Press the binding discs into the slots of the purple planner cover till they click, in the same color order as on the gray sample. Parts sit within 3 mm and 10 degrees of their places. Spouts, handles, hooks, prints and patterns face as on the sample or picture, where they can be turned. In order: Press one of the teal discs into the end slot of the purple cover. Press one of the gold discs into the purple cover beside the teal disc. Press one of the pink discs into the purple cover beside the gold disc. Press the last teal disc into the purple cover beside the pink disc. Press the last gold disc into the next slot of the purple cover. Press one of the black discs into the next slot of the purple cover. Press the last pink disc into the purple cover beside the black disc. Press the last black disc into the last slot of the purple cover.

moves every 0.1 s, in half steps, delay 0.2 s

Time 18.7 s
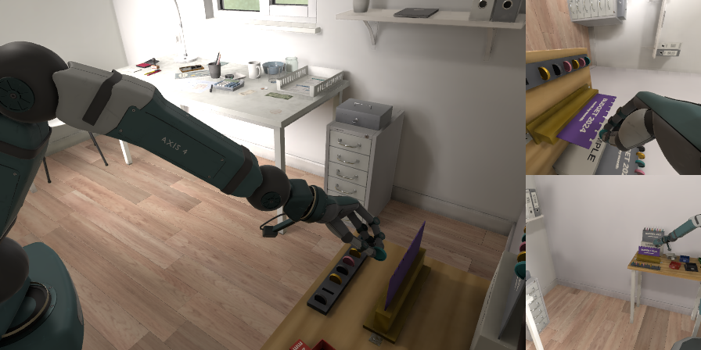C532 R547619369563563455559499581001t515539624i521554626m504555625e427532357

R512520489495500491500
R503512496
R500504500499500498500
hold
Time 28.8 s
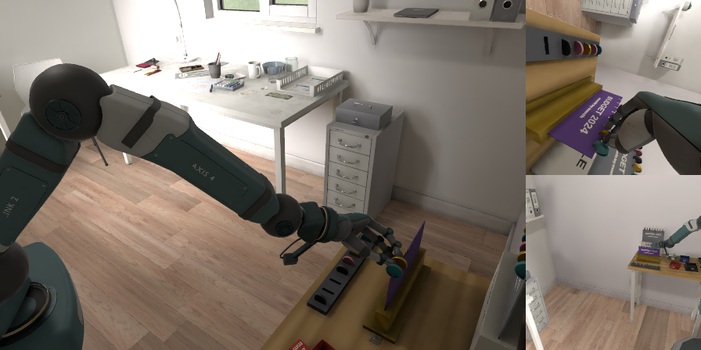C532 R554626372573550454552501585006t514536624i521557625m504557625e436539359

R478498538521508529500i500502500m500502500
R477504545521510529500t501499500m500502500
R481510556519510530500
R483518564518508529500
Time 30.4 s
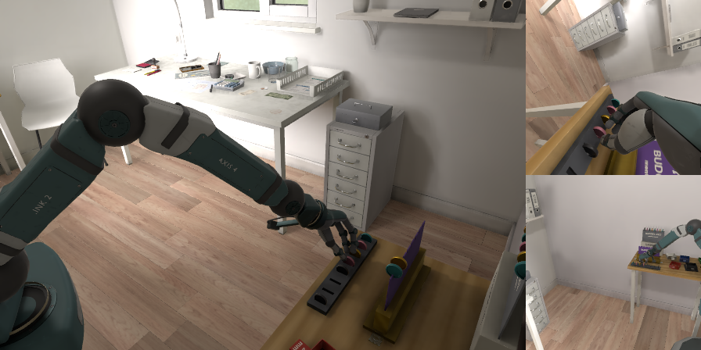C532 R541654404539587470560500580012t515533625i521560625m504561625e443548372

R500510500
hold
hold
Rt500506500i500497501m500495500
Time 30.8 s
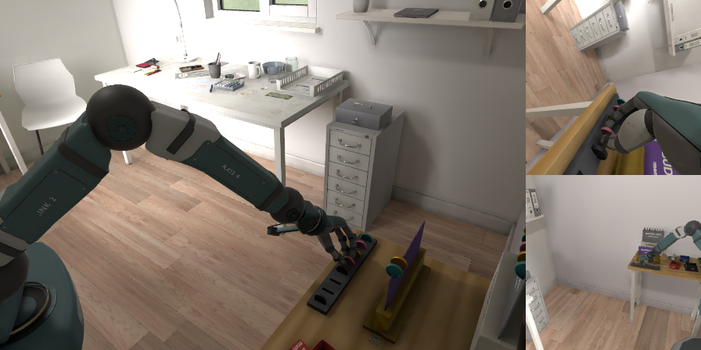C532 R541658404539587470560500580012t515533625i521560625m504561625e445550373

R501498502
Rt500506500i500495500m500495500
R501500502t500506500i500493500m500495500
Rt500501500i500495500m500499500
R501500502t500506498i499497498m501499499
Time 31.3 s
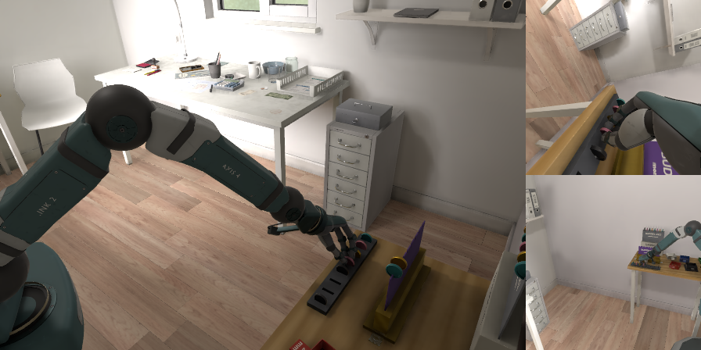C532 R541657405539587470560500580004t515538625i521557626m504556625e445550373

R500498500t501511496i499495497m501498498
R500492500t501514495i499494497m500496498
R500480500i500493497m500496498
R500472500i500492497m500495498
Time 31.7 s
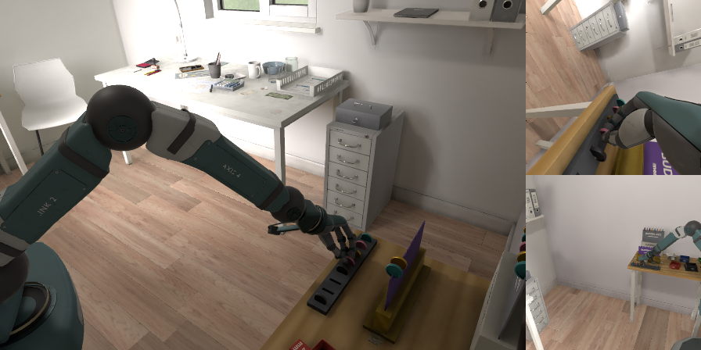C532 R541657405539587470560500580002t515539625i521556626m504556625e445550373

R502458495
R504444486499500498500
R509432472497500495500
R514422460495500491500
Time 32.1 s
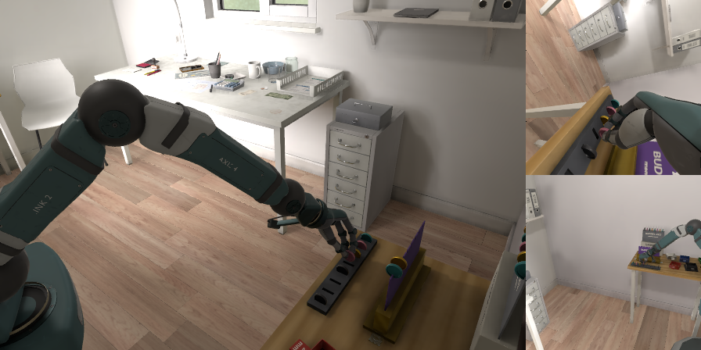C532 R541651404539587470560500580001t515540625i522556626m504556625e442547372

R518420451493498488500
R520422445492498486500
R522426442490500487500
R526430440489500485500
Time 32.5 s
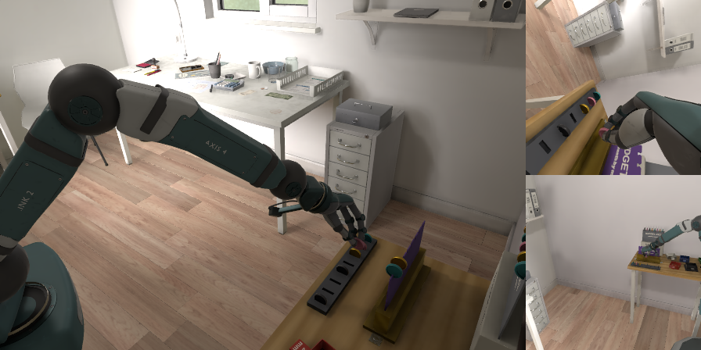C532 R545633395546583467560499580001t515540625i522556626m504556625e435539366

R534442437487498482500
R541456438487498482500
R544484448488500484500
R542508460491500484500
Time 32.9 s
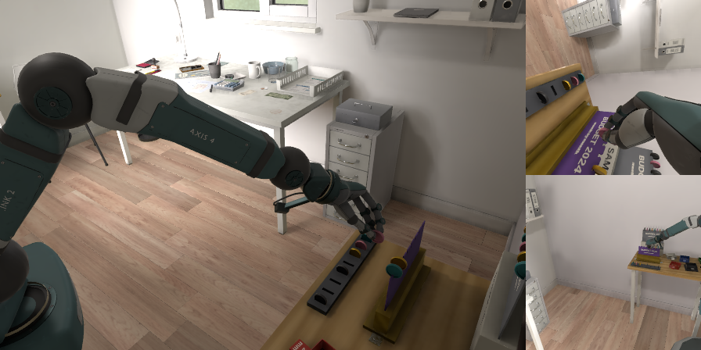C532 R551619383555574461559499581001t515540625i522556626m504556625e432536361

R528520477493498488500
R514520488496498493500
R503512496498500497500
hold
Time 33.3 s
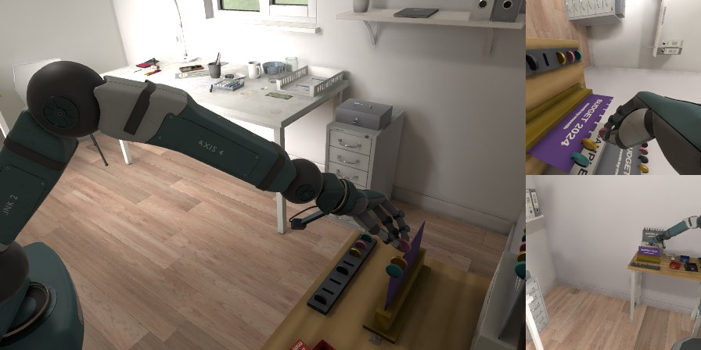C532 R558620376562566457558498581001t515540625i522556626m504556625e436539360

R500500500
hold
R500500500499500498500t502513496i499491497m500494498
R500506500494496497500t502514495i499490496m500494497
R497512499488492495500
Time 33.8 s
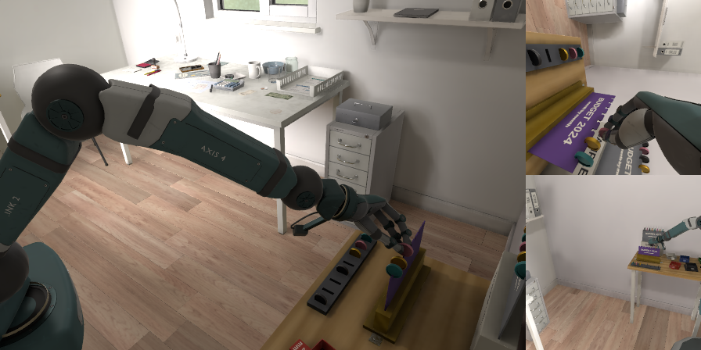C532 R559621375563565457558498581001t515540625i522556626m504556625e437539360

R497514499490492494500
R500510500495496496500
R500508500
R500510500
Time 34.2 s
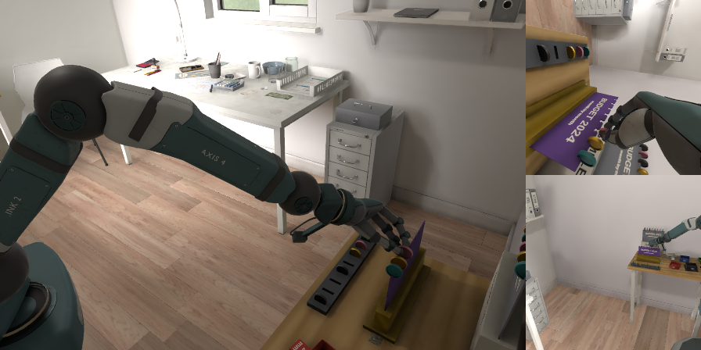C532 R558623375566561456555501584000t516540625i522555625m503555625e437540360

R500510500
R500510500
R502510499
R502510499
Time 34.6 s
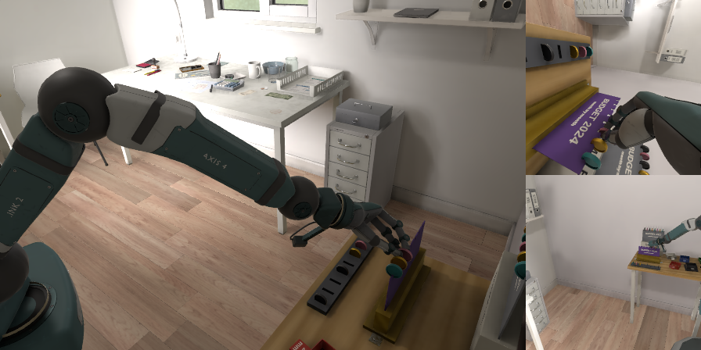C532 R558625375567560456554501584000t516540625i522555625m503555625e438540360

R501512497
R499510498498500501500
R500510500
hold
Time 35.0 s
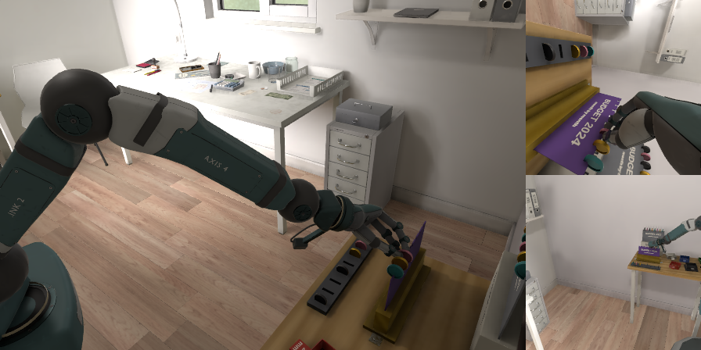C532 R559626375567559456554501584000t515540625i522555625m503555625e439541360

hold
R502512499t504518493i498489496m501494498
R502514499t504519492i498488495
R501516497m501493497
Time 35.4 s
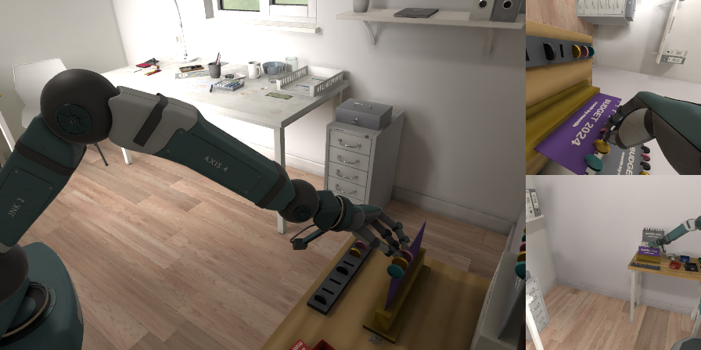C532 R559626375568559456554501584000t515540625i521555625m504555625e439541360

R502516499
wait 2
R500508500501500502500t504515495i500491497m500495498
R500500500500500500500t501506498i500496499m500498499
R503500501t500499500i500501500m500501500
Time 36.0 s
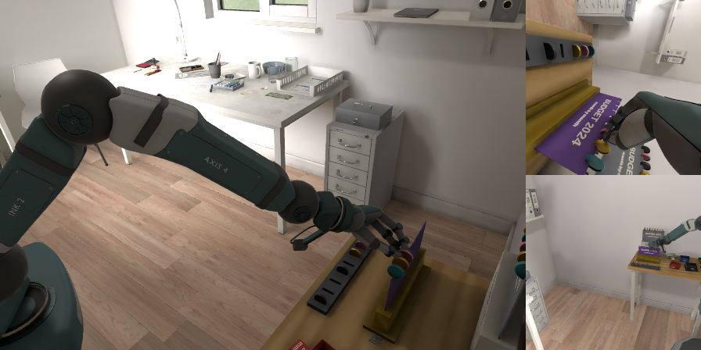C532 R559626375568559456554501584000t514540624i520555625m504555625e439541360

R503500501t500497500i500503500m500503500
R501500502t500497500m500503500
R499498503501500502500
R491498509502500503500
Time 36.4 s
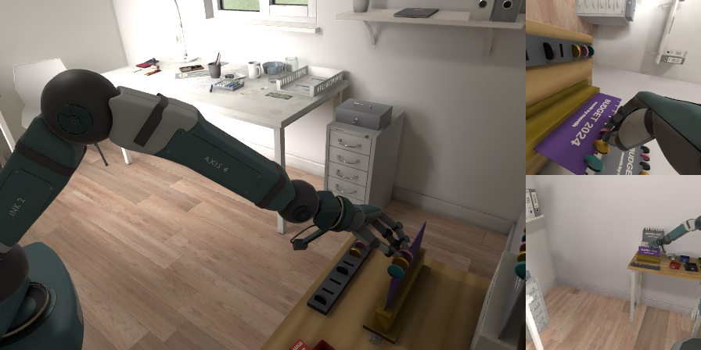C532 R559626375568559456554501584004t514538625i520557625m504556625e439541360

R483496519507500508500t500497500i500502500m500502500
R479496537512502516500
R478498554517506522500t500498499m500501500
R486504572520506528500
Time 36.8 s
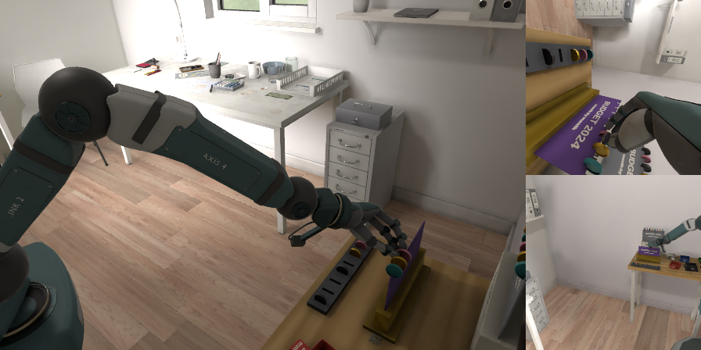C532 R556626378565563457554501584010t514534625i520559625m504559625e437540361

R496510587520508528500t500499500
R506518596519508526500i501500500
R512524594515506523500t501500501m500501501
R515528592513504518500m500501500
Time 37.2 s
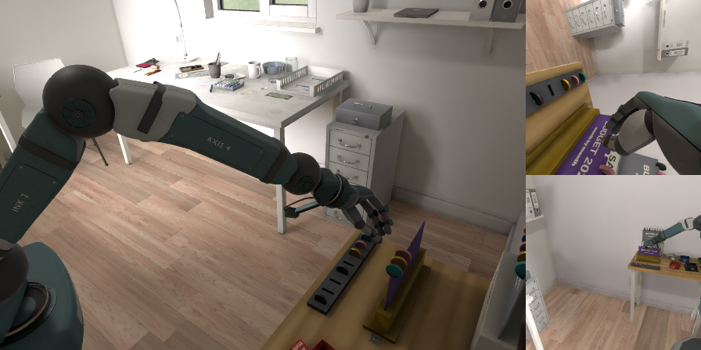C532 R554627392551578464558500582012t514533624i520560626m504560625e438541365

R515532592511502515500t501500500i500501500
R512540592509500511500
R509550582507500508500
R502568556506500506500
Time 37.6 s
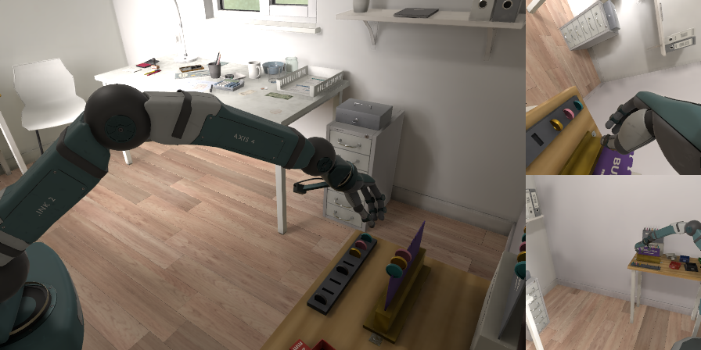C532 R557634414537588471561501580013t515533625i521561625m504561625e447555376

R495578532
R493574516
R495562507
R497542504500500500500
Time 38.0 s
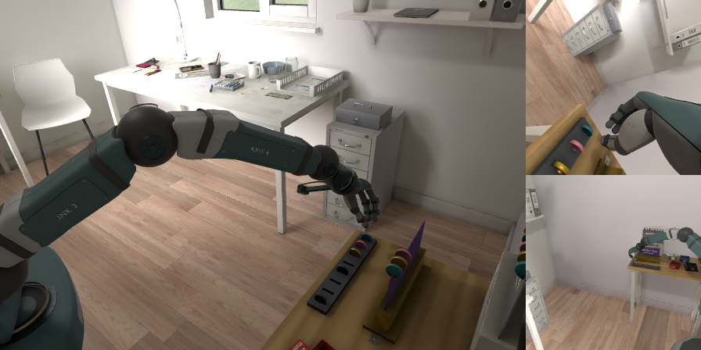C532 R557647424533591474561501580013t515533624i521561626m504561625e451563380

R498524501
R498510501
hold
hold
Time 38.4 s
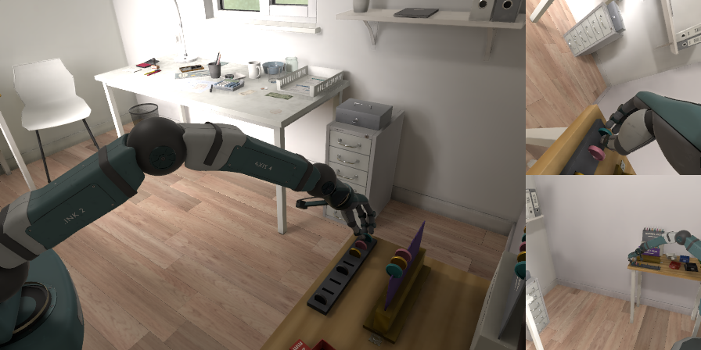C532 R557657425533591474560500580013t515533624i521561626m504561625e453567381

Rt500505500i500495500m501496500
hold
Rt500505500i500494500m500496500
R501500502t500504500i500494500m500496500
Rt500504500m500496500
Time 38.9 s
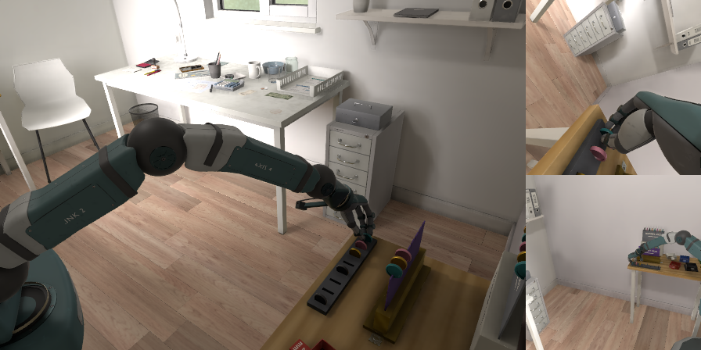C532 R557657425533591475560500580007t515536624i521558626m504558625e453567381

Rt500499500i500499499m500495500
R500498500t500505498i500495498m500500499
R500494500t501510496i500493497m500499498
R500482500t501516494i499490496m500499498
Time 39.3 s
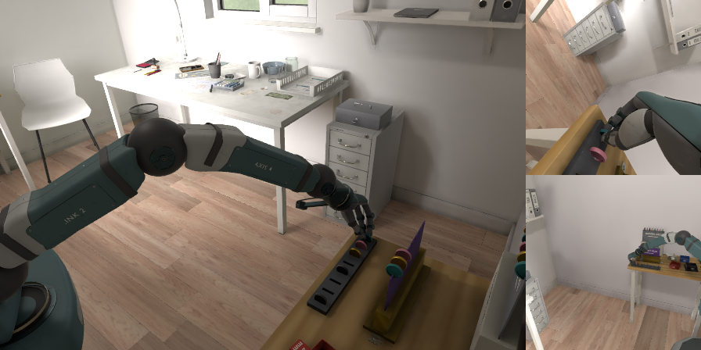C532 R557657425533591475560500580003t515537625i521555626m504555626e453567381

R501472497t501514495m500497498
R499458489499500498500m500496499
R498450480
R496438464497500495500
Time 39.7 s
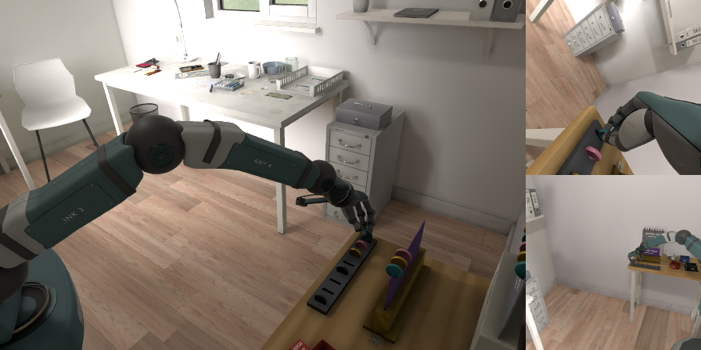C532 R557653424533591475560500580001t515539624i521554626m504556625e451564381

R494434444495500491500
R492432433494500490500
R492436429492500491500
R493440426491500489500
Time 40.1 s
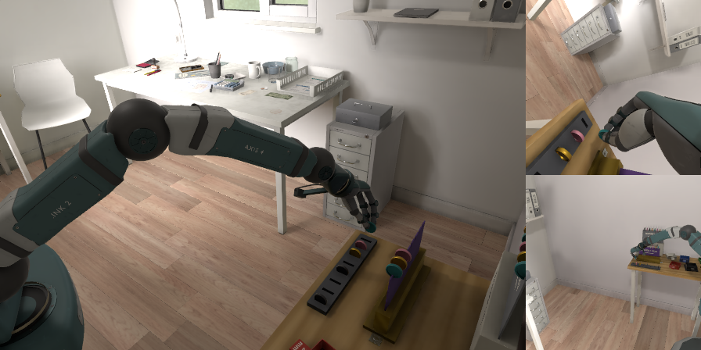C532 R556639415538588472560499580001t515539624i520554625m504556625e446553375

R495442425490500487500
R495444422490500487500
R500448422489500485500
R513456421488500484500
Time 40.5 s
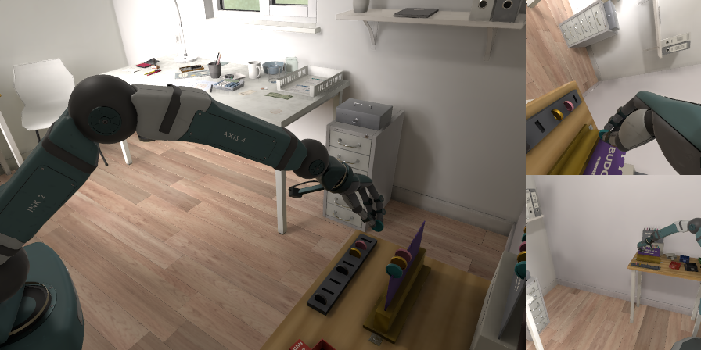C532 R554628402545584468560498580001t515539624i520554625m504556625e440545369

R524466425487498482500
R534490442488498484500
R537510459490500487500
R527520475494500490500
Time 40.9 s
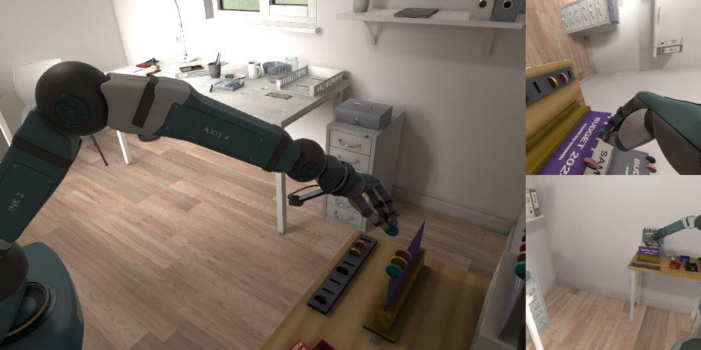C532 R557618386554575462559498581001t515539624i520554625m504556625e436539363

R514520488
R503512496498500497500
hold
Rt503512496i500491497m501495498
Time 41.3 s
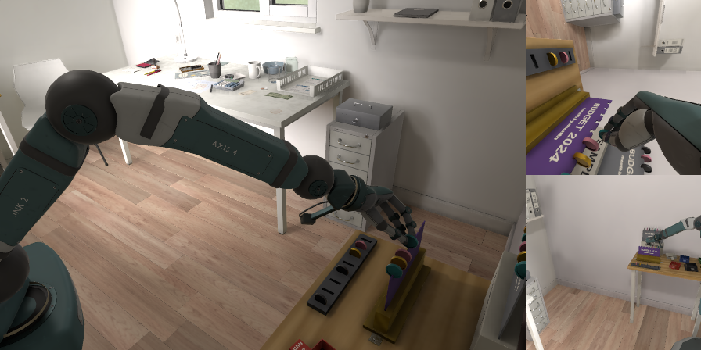C532 R562621380560569459558497581001t515539624i520554625m504556625e440542362

hold
Rt503514495i500489496m500495497
R500504500502500499500t502516494i499488495m500495497
R498510501504502495500
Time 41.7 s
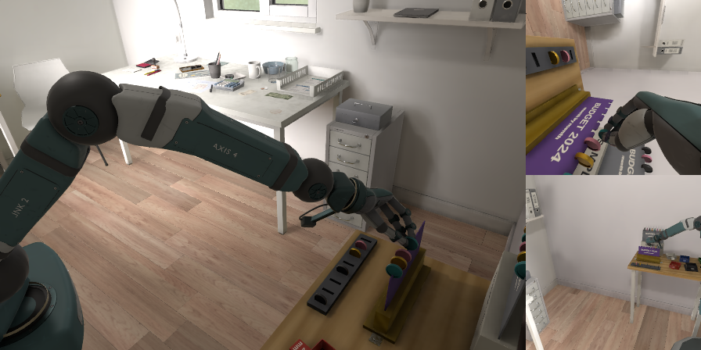C532 R562621380561568459558497581001t515539624i521554626m505555625e440542362

R498512501
R500512500
R500512500
R500512500
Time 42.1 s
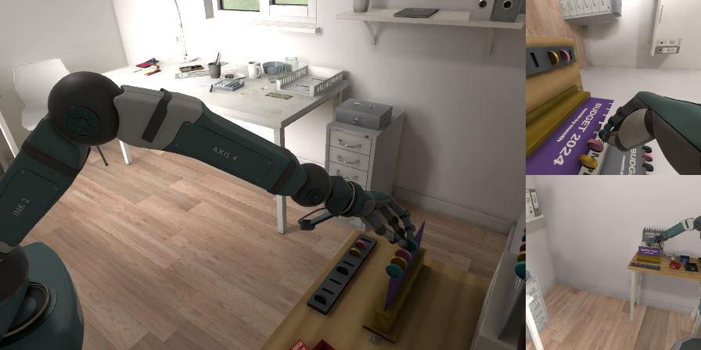C532 R562623380562568460559495581001t515539624i521553626m504555625e440542362

R500510500
R502510499
R502510499
R502514499
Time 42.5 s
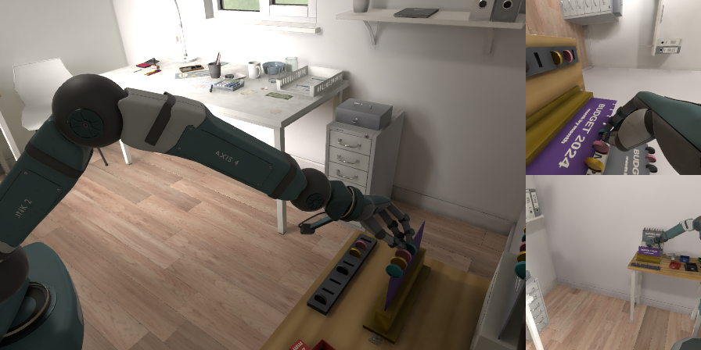C532 R562625380562568460559495581001t515539624i521553626m504555625e441543362

hold
R500514500
hold
hold
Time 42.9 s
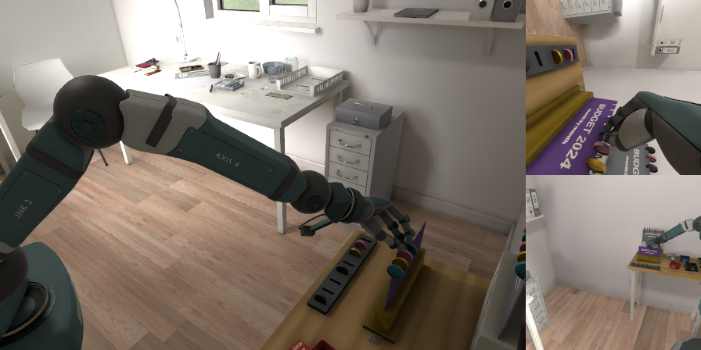C532 R562626380562567460559494581000t514539624i521553626m504555624e441544362

R500506500t504515495i499490496
R501500502500500500500t502507498i500495498m500498499
R501500502t500499500i500501500m500501500
R501500502t499498500i500503500m500503500
R501498502501500502500t499498500
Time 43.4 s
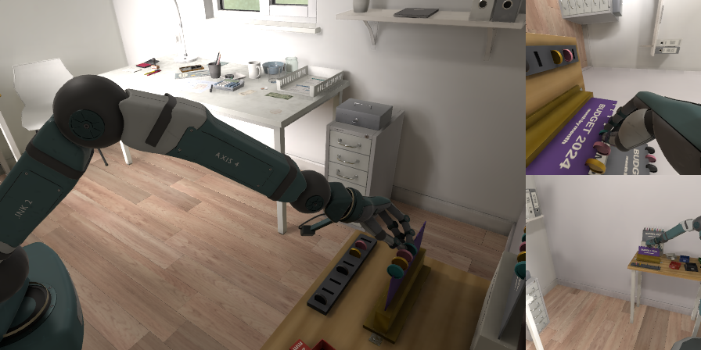C532 R562626380562567460559494581002t515538624i521554626m504555624e441543362

R498498505m500502500
R491496509502500503500t500499500m500499500
R482496517504500507500t500497499i500502500m500501500
R473498529507500512500
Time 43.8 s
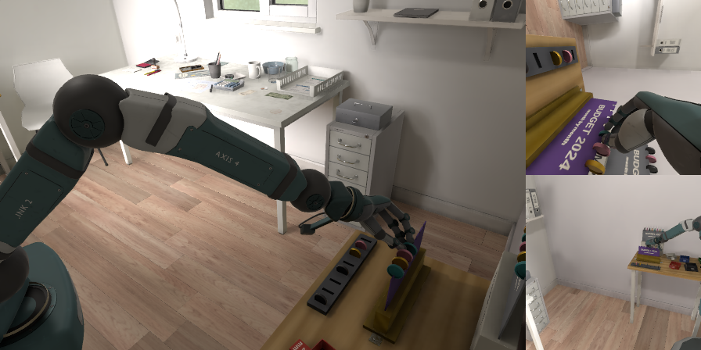C532 R562625381561568460559494581007t514535624i521557626m504558624e441543362

R465502540508500518500t501499500i500504500m500502500
R462512556510502522500m500502501
R464522571511502524500
R471534576509500525500
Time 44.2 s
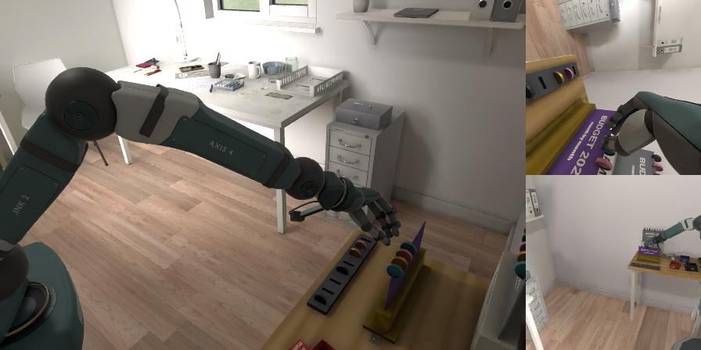C532 R556626388554576464560496580011t514533624i521559626m504559624e438541363

R478540575507500521500m500501500
R479554569509500516500t500499500
R480562559509500511500
R484574541
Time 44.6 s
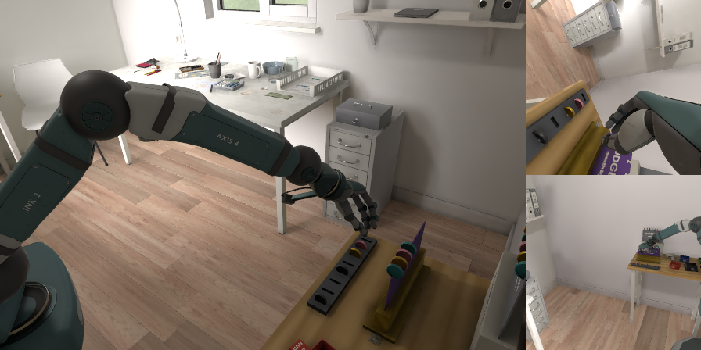C532 R550634403541586469560500580012t515533624i521561626m504560625e440544369

R488580523502500503500
R490574510
R494558506
R497538502
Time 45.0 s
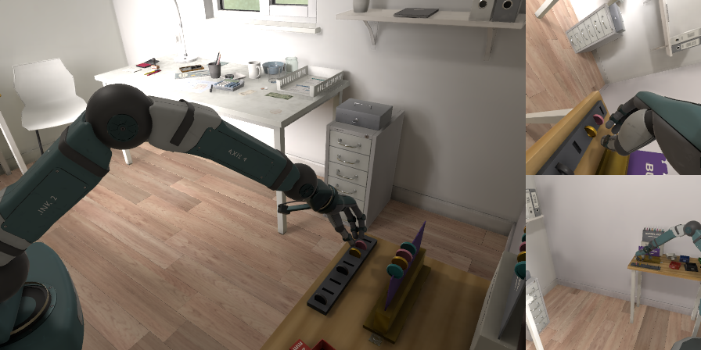C532 R547650411537589472560500580013t515532624i521561626m504561625e444550374

R498524501500500500500
hold
hold
R500500500
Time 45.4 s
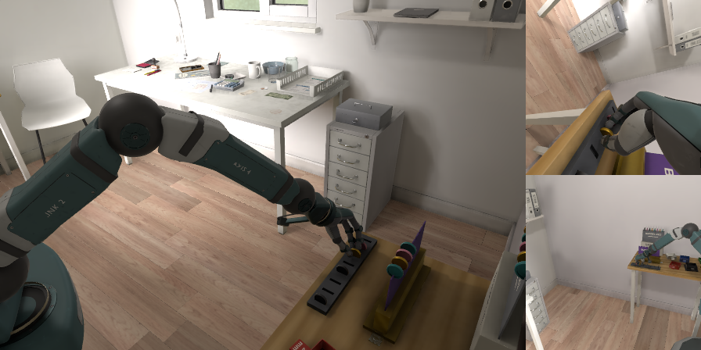C532 R546657411537589472560500580013t515532624i521561626m504561625e447555376

hold
Rt500505500i500494500m500495500
R503498501
Ri500494500m500495500
R503500501t500504500i500493499m500495500
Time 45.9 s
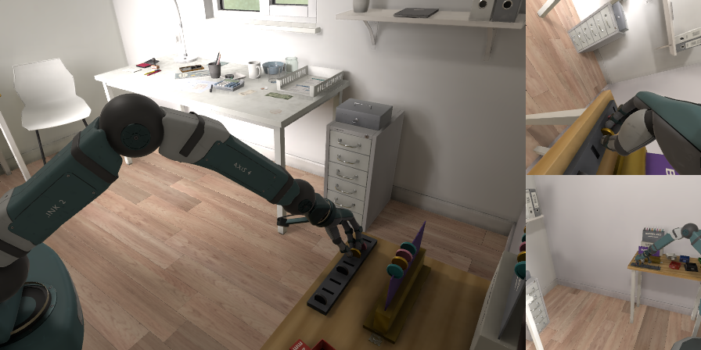C532 R546657411537589472560500580009t515534624i521558626m504558625e447555376

Rt500499500i500498499m500495500
R501502502t500501500i500497499m500500499
R501500502t501507498i500495498m500500499
R500496500t501513496i499492498m500499499
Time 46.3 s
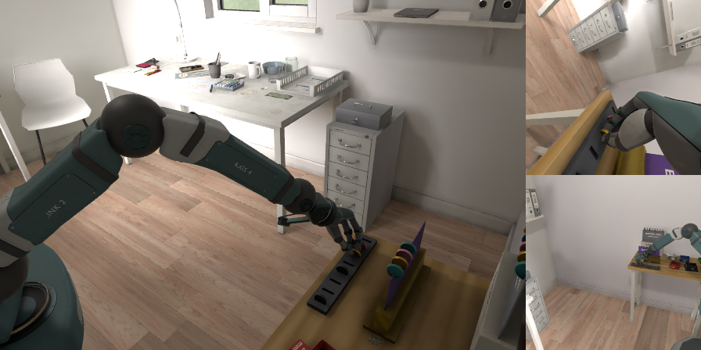C532 R547657411537589472560500580003t515536625i521554626m504554626e447555376

R500492500t502514495i499491497m500497499
R500482500m500496498
R500472500i499490496m500495498
R502458495
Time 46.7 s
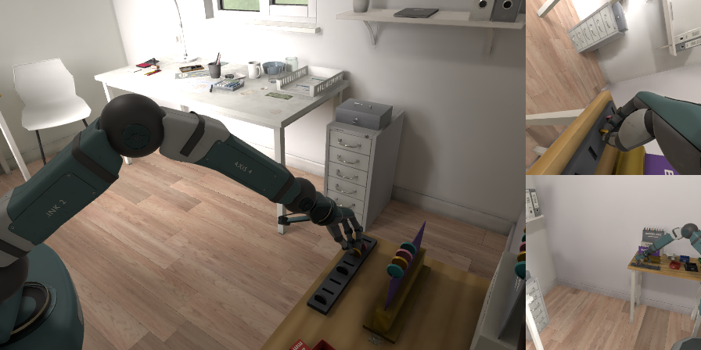C532 R547656412537589472560500580001t515538624i521554626m504555625e447554376

R507446487499500498500
R513430474497500495500
R517420465495500491500
R521420456494500490500
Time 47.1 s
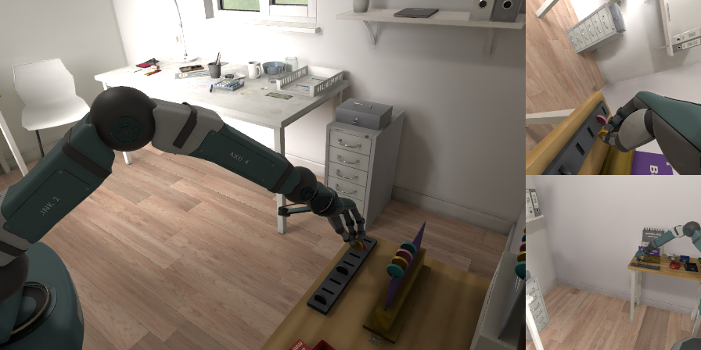C532 R547648410537588471560500580001t515538624i520553626m504554625e445551374

R524422452494500490500
R529426449493500488500
R532428447492498486500
R539440443489498485500
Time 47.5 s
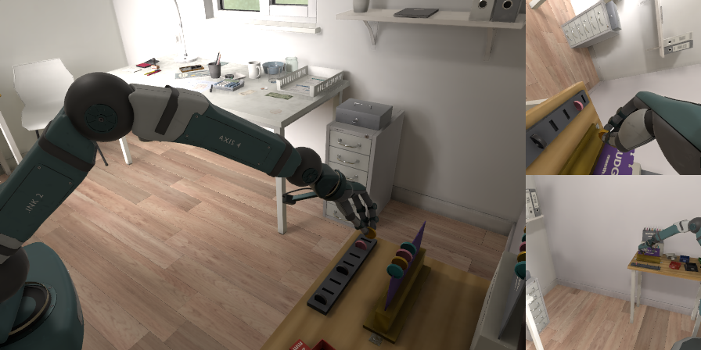C532 R552631402543584468560499580001t515538624i520553626m504554625e440544369

R546456442489498485500
R548484450491500484500
R541508463492500486500
R527520478495498491500
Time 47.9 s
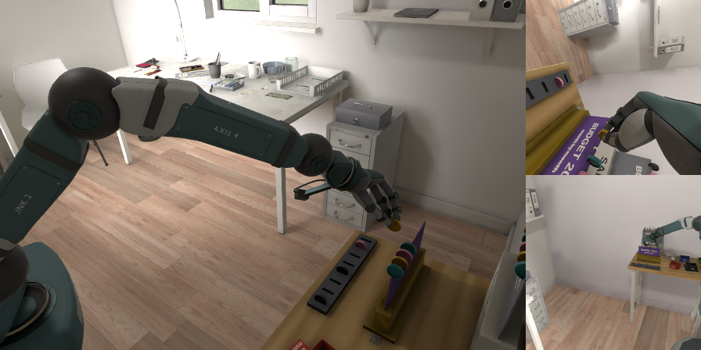C532 R561617389553576463559498581001t515538624i520553626m504554625e440543364

R512520489496498493500
R504512495
hold
hold
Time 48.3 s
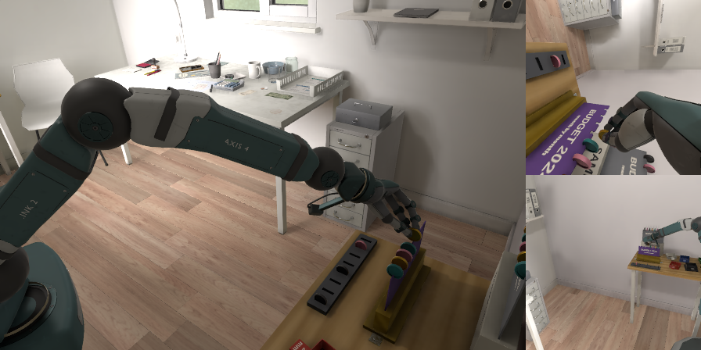C532 R566621385558571461558498581001t515538624i520553626m504554625e442545363

hold
R498502501501500497500t501515494i500489495m501495497
R497508499500500491500t501516494i500488495m501494497
R496512500500498488500
R498512501501500490500
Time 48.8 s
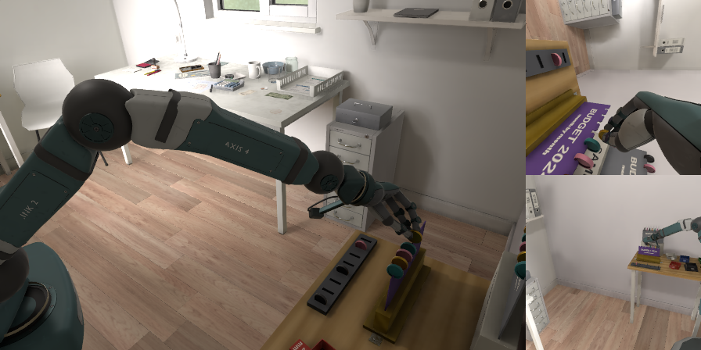C532 R566621385559571461558497581001t515538624i521553626m504554625e443545363

R501512502i498489496
R500512500500500500500
R500512500
R500512500
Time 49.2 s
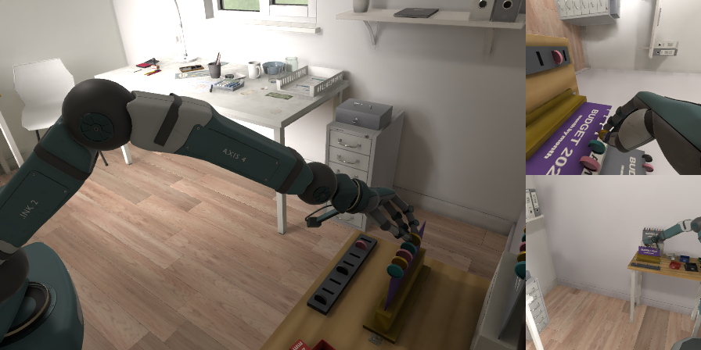C532 R566624385564567461557493582001t514538624i521553626m504554625e443546363

R500512500
R501512497
R501514497
R502514499
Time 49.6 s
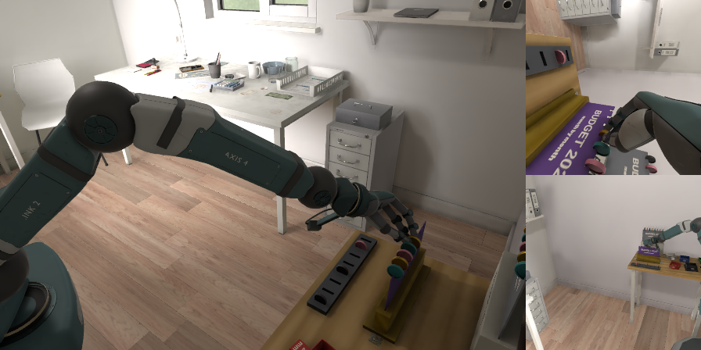C532 R566626385564567461557493582000t514538624i521553626m504554625e444546364

R502514499
Rt504516494
hold
Rt503513496i500491496m500495498
R500508500t501505499i500496499m500498500
R500502500500500500500t500499500i500501500m500501500
R500500500t500497500i499503500m500503500
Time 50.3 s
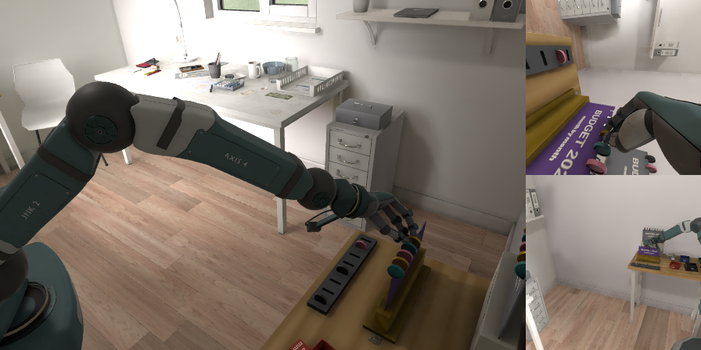C532 R566626385564566461557493582000t514538624i521553626m504554625e444546364

R501500502
R501500502501500502500i500502500m500502500
R499498503t500497500
R491498508502500503500
